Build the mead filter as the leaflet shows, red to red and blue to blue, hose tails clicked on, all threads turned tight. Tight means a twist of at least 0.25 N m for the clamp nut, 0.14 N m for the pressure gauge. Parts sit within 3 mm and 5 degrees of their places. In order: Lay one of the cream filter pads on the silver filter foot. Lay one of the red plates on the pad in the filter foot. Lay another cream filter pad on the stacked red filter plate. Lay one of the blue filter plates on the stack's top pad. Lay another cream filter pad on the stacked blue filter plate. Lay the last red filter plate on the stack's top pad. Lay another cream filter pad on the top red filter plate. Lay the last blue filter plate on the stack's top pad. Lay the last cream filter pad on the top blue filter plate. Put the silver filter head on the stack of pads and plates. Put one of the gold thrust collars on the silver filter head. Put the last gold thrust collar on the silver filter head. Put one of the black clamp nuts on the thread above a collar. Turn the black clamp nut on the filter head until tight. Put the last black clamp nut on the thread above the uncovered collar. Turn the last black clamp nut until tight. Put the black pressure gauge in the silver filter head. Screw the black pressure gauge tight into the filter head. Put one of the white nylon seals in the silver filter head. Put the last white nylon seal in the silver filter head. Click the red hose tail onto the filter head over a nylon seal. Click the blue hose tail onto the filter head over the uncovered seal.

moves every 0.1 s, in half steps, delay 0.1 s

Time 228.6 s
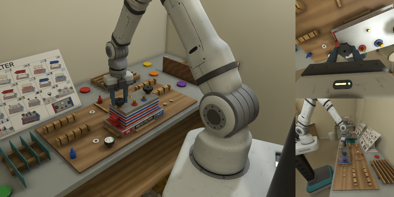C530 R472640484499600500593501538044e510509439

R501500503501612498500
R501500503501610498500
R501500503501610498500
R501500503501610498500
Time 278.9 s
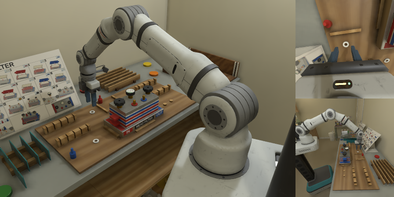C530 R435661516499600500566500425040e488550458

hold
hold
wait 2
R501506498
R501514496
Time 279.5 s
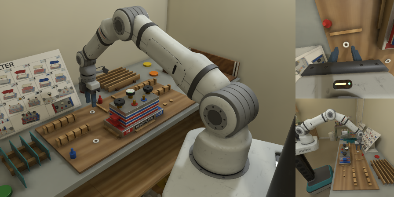C530 R435662516499600500566501425040e488550459

R502530494500498500500
R502540494
R501540496
R501532498
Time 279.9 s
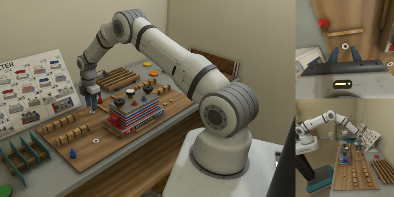C530 R435668515499600500567501426040e487553459

R501518498
R501510498
hold
hold
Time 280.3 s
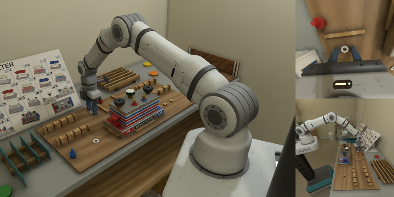C530 R435672514499600500567501426041e486556460

R500502500500500500460
hold
hold
hold
hold
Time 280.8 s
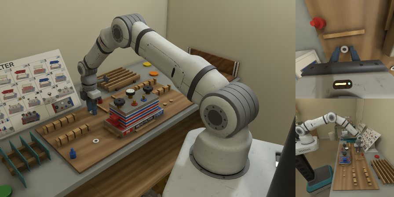C530 R435672514499600500567500426029e486557460

hold
hold
hold
R500492500
R505478498
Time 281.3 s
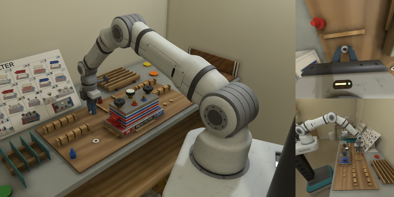C530 R435672514499600500567501426024e486557460

R518450492
R532428482500502500500
R546414475500504500500
R556410470498504499500
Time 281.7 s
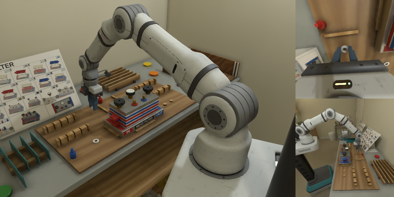C530 R439663512499600500567501425024e489546458

R561408468498504499500
R564412467499506497500
R569420464499506497500
R576430463500506500500
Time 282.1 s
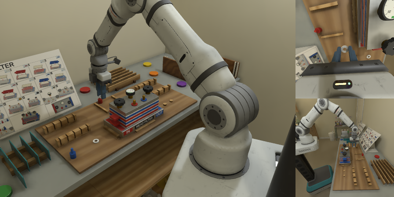C530 R451644506499600500564501423024e499525450

R588448461500508500500
R595468457498512499500
R600490457498512499500
R597508458499512497500
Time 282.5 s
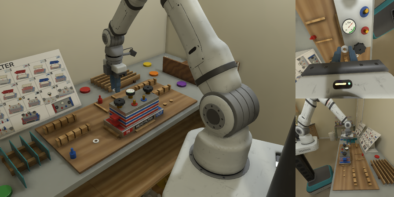C530 R470632497498600500559501419024e511510442

R577522467501510498500
R552526477500508500500
R526522488
R510512497
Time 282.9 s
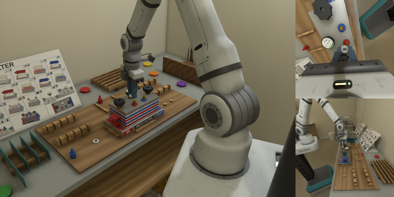C530 R486636490499600500552501415024e519504439

R500506500
hold
hold
hold
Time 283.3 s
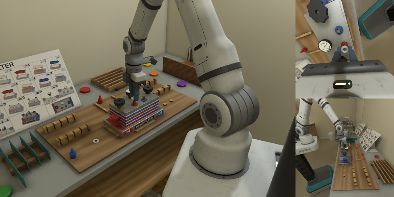C530 R487637489499600500552501415024e519505440

hold
R502502501
R502504501
R501508503499500497500
R501512503
R499514502
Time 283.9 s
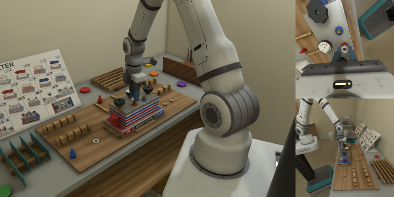C530 R488639490500600500552500415024e518506441

R500512500
R500510500
R500512500
hold
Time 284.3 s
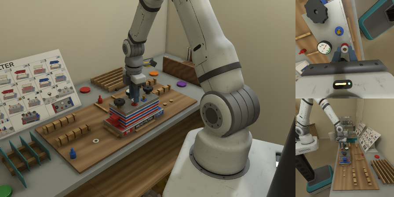C530 R487640490500600500552500415024e518507442

hold
R500514500
R500518500
R500528500
R500536500
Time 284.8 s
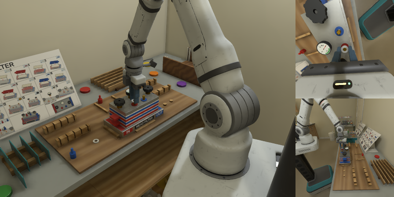C530 R487641490500600500552500415024e517507443

R500532500
R500524500
hold
hold
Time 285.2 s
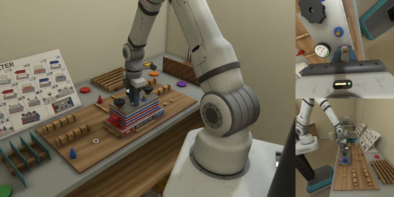C530 R487644490500600500552500415024e516509444

R500508500
R500502500500500500513
R500500500
hold
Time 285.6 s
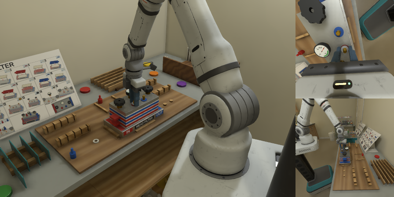C530 R487644490500600500552500415030e516509444

hold
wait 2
R500494500
R500484500
R496470494500496500500
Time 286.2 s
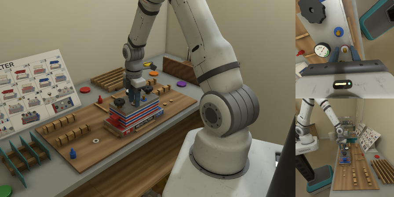C530 R487644490500600500552500415037e516509444

R492460488500488500500
R482464480500478500500
R472474472500470500500
R468482466498464499500
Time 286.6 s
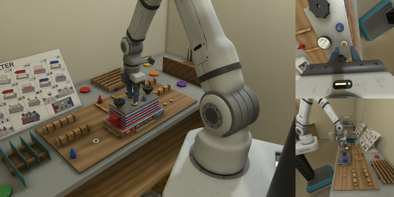C530 R485637487500600500559500420037e518505439

R466484466500462500503
R467488468500462500500
R466494470500462500500
R466502472500464500500
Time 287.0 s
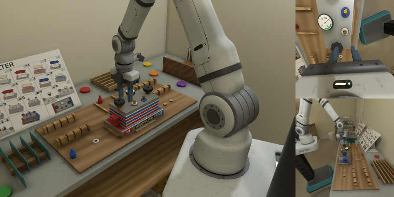C530 R478633480500600500579500439040e515502433

R463508473500464500500
R463516473498462499500
R462524477498462499500
R461534479499462502500
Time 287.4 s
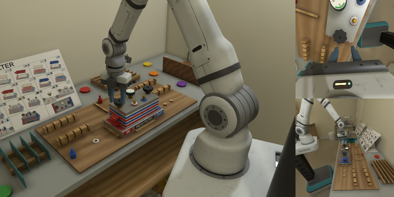C530 R470635474500600500593500463040e511503431

R461542479499462502500
R461548479500462500500
R457550477500462500500
R458548475500464500500
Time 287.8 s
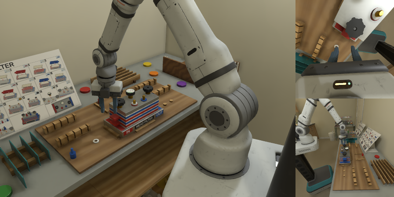C530 R462643470500600500600500492040e502509433

R461548474500464500500
R460546476499464502500
R462544477499466502500
R471540480500474500500
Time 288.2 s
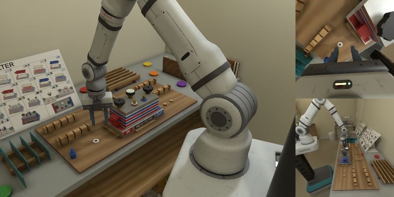C530 R453654464501600500598500519040e493517434

R482536487500484500500
R491524495499492502500
R498512499
hold
